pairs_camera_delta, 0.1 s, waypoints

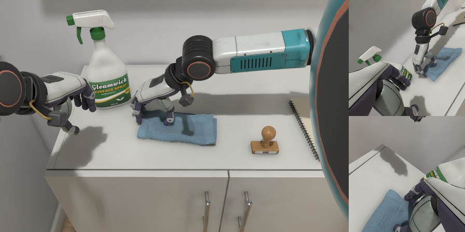R -55 8 789, 0 69 72, -98 -15 15, 55, tips 15 13 122, 21 83 123, 4 83 123, -13 80 120, -27 82 106. L -182 2 609, 7 60 80, -34 77 -54, 42, tips 15 -19 122, 21 -76 123, 4 -77 123, -12 -77 119, -27 -79 107. Camera 589, -3 -70 -71

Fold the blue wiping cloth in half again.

R: position x=+5 y=-10 z=-10 rotation rx=+0.0 ry=+0.0 rz=+0.1 grip=-30 thumb thumb_x=+2 thumb_y=+25 thumb_z=-6 index index_x=+0 index_y=-16 index_z=-1 middle middle_x=+0 middle_y=-9 middle_z=-1 ring ring_x=+0 ring_y=-4 ring_z=+0 little little_x=+0 little_y=-4 little_z=+1 | L: position x=+0 y=+1 z=+1 rotation rx=-0.2 ry=+0.1 rz=-0.1 grip=-1 thumb thumb_x=+0 thumb_y=+0 thumb_z=+0 index index_x=+0 index_y=-1 index_z=+1 middle middle_x=+0 middle_y=+0 middle_z=+0 ring ring_x=+0 ring_y=+0 ring_z=+0 little little_x=+0 little_y=+0 little_z=+0
